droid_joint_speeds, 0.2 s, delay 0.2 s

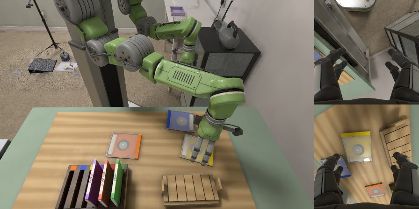R joints 6 36 58 4 41 -122 114, 648 -262 131, -1 0 -100, 20 -98 0, 126, tips 18 -72 147, 18 72 147, -18 72 147, -18 -71 147. L joints -14 -45 93 65 51 -138 -24, 424 119 101, 10 1 -99, 0 100 1, 100, tips 18 59 147, 18 -58 147, -18 -59 147, -18 59 147. Torso joints 659. Base. Camera 641 -606 662, -32 58 -75, 86 52 4

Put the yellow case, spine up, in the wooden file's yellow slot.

[-0.01, 0.03, -0.04, 0.00, -0.01, 0.01, 0.00, 0.00, 0.000, 0.000, 0.000, 0.000, 0.000, 0.000, 0.000, 0.000, 0.000, 0.000, 0.000, 0.000, 0.01, 0.02, -0.01, -0.01, 0.00, 0.00, -0.01, 0.20, 0.000, 0.000, 0.000, 0.000, 0.000, 0.000, 0.000, 0.000, 0.000, 0.000, 0.000, 0.000, 0.000, 0.002, 0.000, 0.01]
